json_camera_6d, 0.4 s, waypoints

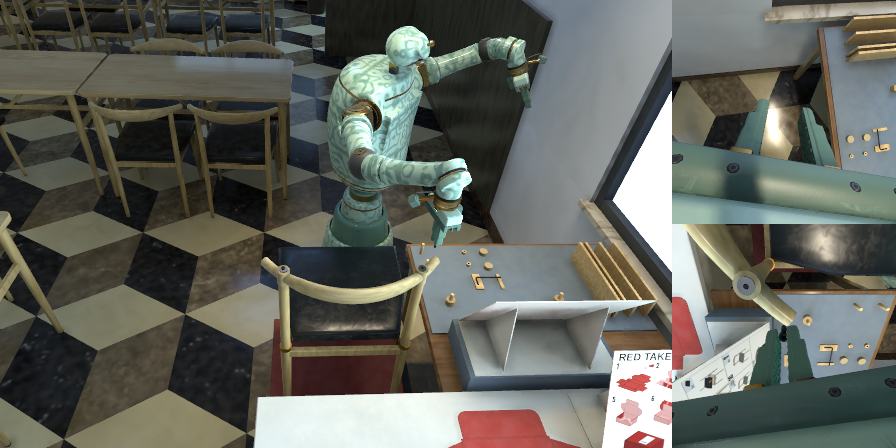R 275 40 1281, -4 76 65, -28 -63 72, 9. L 714 -452 1752, 44 77 46, -27 60 -75, 32. Base. Camera 1976, 5 -76 -65
{"right": {"position": [0.275, 0.040, 1.281], "rotation": [-0.959, 0.155, -0.239, -0.282, -0.635, 0.720], "gripper": 0.009}, "left": {"position": [0.714, -0.452, 1.752], "rotation": [0.854, -0.206, -0.478, -0.273, 0.605, -0.748], "gripper": 0.032}, "base": [0.000, 0.000, 0.000]}

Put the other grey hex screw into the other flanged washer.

{"right": {"position": [0.236, 0.071, 1.248], "rotation": [-0.983, 0.076, -0.165, -0.176, -0.637, 0.750], "gripper": 0.000}, "left": {"position": [0.714, -0.452, 1.752], "rotation": [0.854, -0.206, -0.478, -0.273, 0.605, -0.748], "gripper": 0.032}, "base": [0.000, 0.000, 0.000]}
